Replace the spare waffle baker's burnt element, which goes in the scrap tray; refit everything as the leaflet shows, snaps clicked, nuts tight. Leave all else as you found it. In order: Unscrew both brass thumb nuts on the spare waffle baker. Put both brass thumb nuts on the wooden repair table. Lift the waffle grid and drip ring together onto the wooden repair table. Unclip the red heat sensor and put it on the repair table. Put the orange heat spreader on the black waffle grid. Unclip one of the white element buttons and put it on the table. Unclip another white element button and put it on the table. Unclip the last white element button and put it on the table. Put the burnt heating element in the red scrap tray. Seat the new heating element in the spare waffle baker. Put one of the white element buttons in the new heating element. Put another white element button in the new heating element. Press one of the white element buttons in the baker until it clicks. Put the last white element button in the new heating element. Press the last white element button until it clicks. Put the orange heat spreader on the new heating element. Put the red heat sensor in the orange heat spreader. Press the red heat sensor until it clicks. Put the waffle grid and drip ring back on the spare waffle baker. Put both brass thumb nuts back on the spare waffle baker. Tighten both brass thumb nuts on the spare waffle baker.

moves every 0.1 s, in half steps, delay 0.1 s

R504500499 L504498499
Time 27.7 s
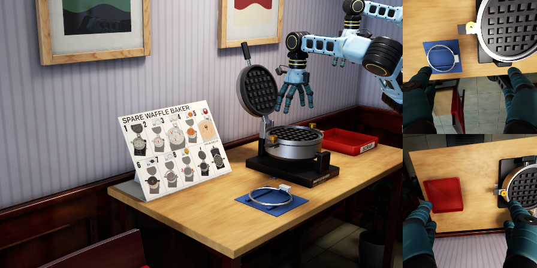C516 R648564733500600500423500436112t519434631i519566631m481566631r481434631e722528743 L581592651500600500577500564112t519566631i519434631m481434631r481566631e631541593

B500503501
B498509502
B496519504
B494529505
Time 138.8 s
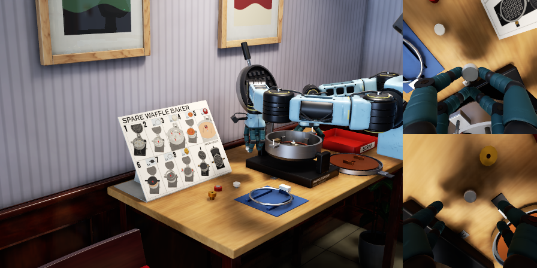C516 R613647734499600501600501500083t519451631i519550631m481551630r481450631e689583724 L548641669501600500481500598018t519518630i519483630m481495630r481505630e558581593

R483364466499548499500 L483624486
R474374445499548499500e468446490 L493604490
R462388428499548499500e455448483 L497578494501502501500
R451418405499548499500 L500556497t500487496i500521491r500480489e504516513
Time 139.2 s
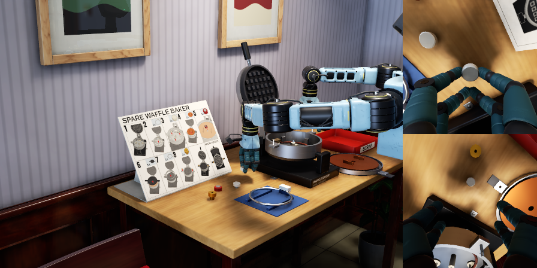C516 R609628727499600501597501475082t519451631i519549631m481549631r481451631e686575723 L545658667500600500483500598018t519518630i519483630m481495630r481505630e559588593

R441446389499548499500 L501540499e504512510
R437476379499548499500 L501522499
R434500376499548499500
R436516378499548501500
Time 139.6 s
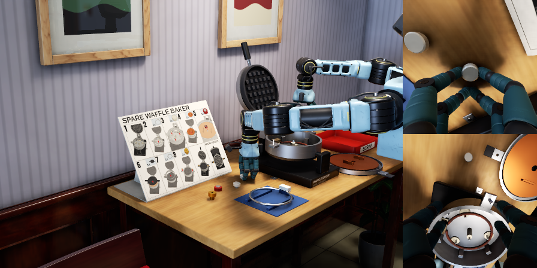C516 R599622710500600501587500451082t519451631i519549631m481549631r481451631e676571718 L545663667500600500483500599018t519518630i519483630m481495630r481505630e559590593

R440526382499546501500
R450530403499540501500
R464532426499530501500
R479524456499520501500
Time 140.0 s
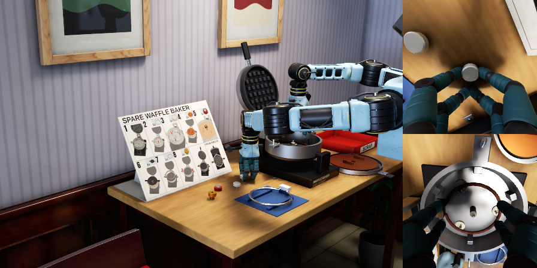C516 R591626694500600500574500433082t519451631i519549631m481549631r481451631e666573712 L545663667500600501483499599018t519518630i519483630m481495630r481505630e559590593

hold
Lt500487495r500480488
R500500497
hold
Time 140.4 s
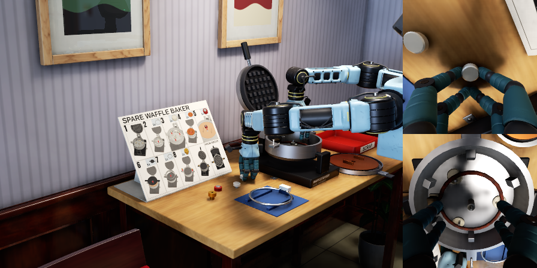C516 R589628692500600500571500429082t519451631i519549631m481549631r481451631e664574711 L545663667500600501483499599018t519518630i519483630m481495630r481505630e559590593

hold
R503520497
R504542496
R504560496
R504564496
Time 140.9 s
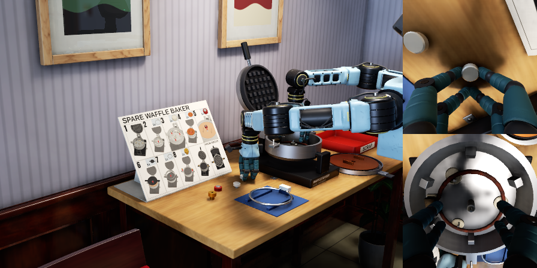C516 R589632691500600500571500429082t519451631i519549631m481549631r481451631e664576711 L545663667500600501483499599018t519518630i519483630m481495630r481505630e559590593

R503558497
R503548497
R504532499
hold
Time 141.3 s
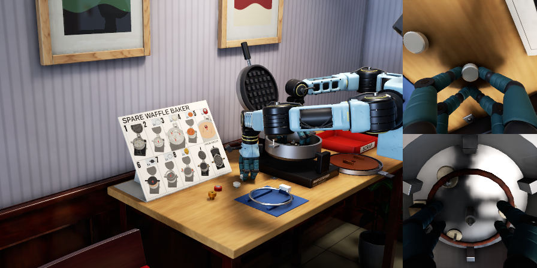C516 R590641691500600500571500429082t519451631i519549631m481549631r481451631e664580711 L545663667500600501483499599018t519518630i519483630m481495630r481505630e559590593

R503506500
hold
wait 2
Rt500490499i500510499m500508500r500492500 Lt500493498i500511496m500510495r500490495
R501500499500502500500t500488499i500511499 Lt500501500i500500501m500501500r500501500
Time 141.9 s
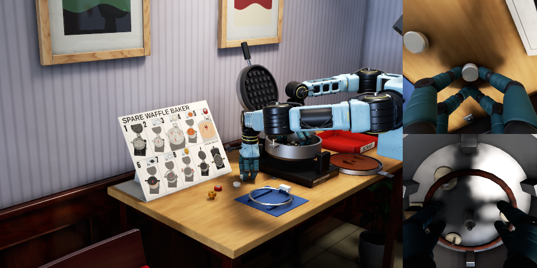C516 R590641691500600500571500429084t519450631i519550631m481550631r481450631e664580711 L545663667500600501483499599018t519518630i519483630m481495630r481506630e559590593

Rt500489499i500512499 Lt500502500i500498500m500498500r500502500
R501500499500500500500i500512499m500504500 L503502500500502500500t500504500i500496500m500496500r500504500
R501500499i500513498m500505499r500495499 Lt500510500i500490500m500484500r500515500
Ri500514497m500506499 L501496499500500500500t500524500i500475499m500470500r500529500
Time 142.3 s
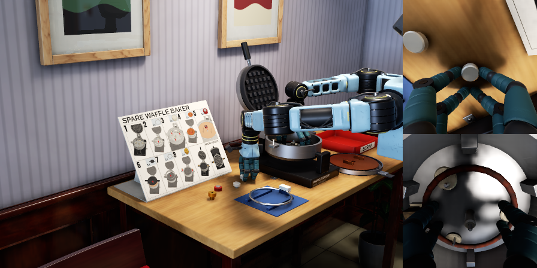C516 R590641691501600500571499429091t519445632i519552633m481554632r481446632e664580711 L545663667500600501483499599027t519523630i519479631m481490631r481511631e559590594

Rt500493498i500515496m500507499r500494499 L501476499t500531500i500466500m500460500r500540500
R501498499t500492498i500516496r500493499 L503456494500502500500t500521500i500471499m500460498r500535499
R501486499i500517495m500508498r500492498 L509444477500514500500t500509500i500487500m500479499r500520499
R503472497t500491498i500518495m500509498r500492498 L514444455500528500500i500498500m500493499r500507499
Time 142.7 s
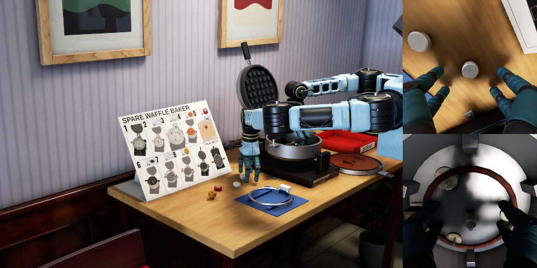C516 R590641691501600500571499430091t518445632i519553633m481554632r481446632e664580711 L545659666500600501485499599085t519550631i519448631m481450631r481548631e559588592

R503458497t500490497i500519494m500510497r500491497 L522454431500542500500
R503442497t500489497i500519494 L526466413500548500500i500502500
R507426501t500489496i500517493m500510496r500490497 L530474403499552499500m500501501
R513410513t500488496i500517493m500510497r500489497 L530482400499554499500i500501500
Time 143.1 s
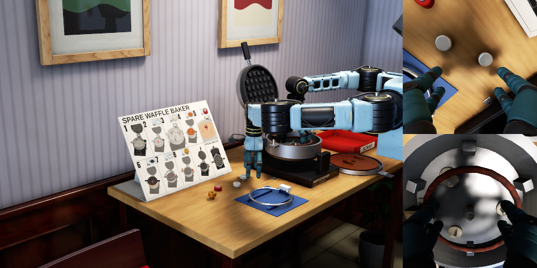C516 R590634691500600500571500429094t518446632i519556632m481555632r481446632e664577711 L548653655499600501507499600083t519549631i519450631m481450631r481549631e556584579

R536410540t501487496i500518493m500511497r500488497 L532484398497554500500
R563420567i500518493m500511497r500487497 L532486398497554500500
R587444591t501486496i500519493m500512496r500486496 L533486400497554500500
R601466605t501485496 L533488400499554499500
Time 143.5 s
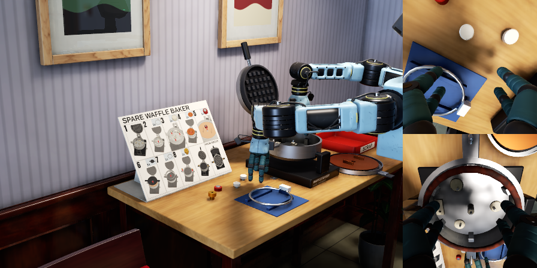C516 R596622699500600500571500429094t518445632i519555632m481555632r481446632e672571716 L553651640499600501535499594082t519549631i519451631m481451631r481549631e556583564

R607484611t501485495i500520492m500513496r500485495 L533488400499556499500
R608496615t501484495 L532488401499554499500
R608506615i500521492m500514496r500484495 L529490407499550499500
R608510615t501483494m500515495 L525490420497544500500
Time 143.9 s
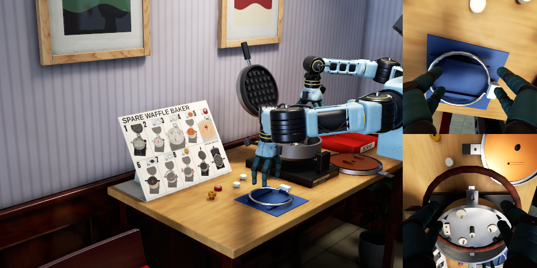C516 R612620716499600500571500429094t518445632i519555632m481555632r481445632e689572723 L557649625500600501560499580082t519549631i519451631m481451631r481549631e560582549

R609514614i500522491m500516495r500483494 L519494445497530500500
R609514614t501482494r500482494e599506512 L512496469
R609516614i500523491m500517495
R608514615t501481494m500517494r500481494 L503498494499502499500
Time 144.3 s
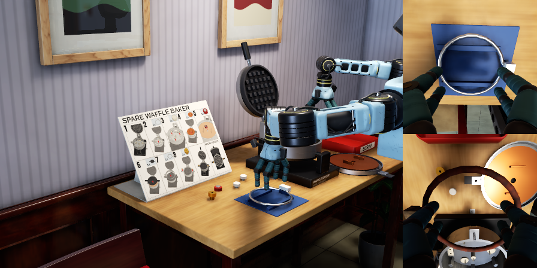C516 R628622733500600499571500429094t518445632i519555632m481555632r481445632e705573726 L560648618500600500570500572082t519549631i519451631m481451631r481549631e563582542

R607514614t501481493i500524490m500518493r500481493
R608516613i500525490m500519493
R607520611t501481493i500526490m500520493r500480493
R607526611t501480492i500527489r500480492 L501500499
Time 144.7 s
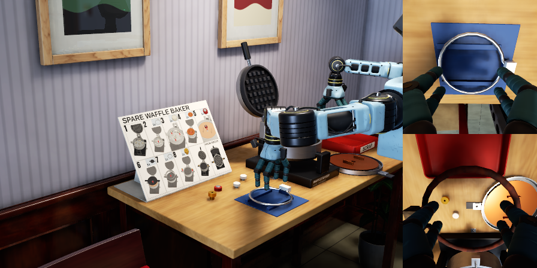C516 R644625751500600499571500430094t518444632i519554632m481554632r481445632e717575725 L560648618500600500570500571082t519549631i519451631m481451631r481549631e563582542

R604536608m500521492
R601548605i500528489m500522492r500479492
R591566595t501479492i500528488m500523492
R579582583i500529488m500523491r500478492
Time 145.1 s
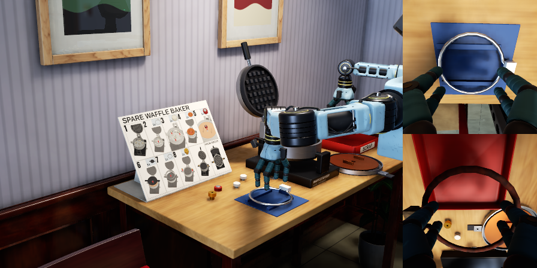C516 R659632768500600499571499430094t518444631i519555632m481554632r481445631e723578724 L560648618500600500570500571082t519549631i519451631m481451631r481549631e563582542

R559584560t502478492m500524491
R536576537i500530487r500477492
R520552517t502477492m500525490r500476491
R508530506m500526490
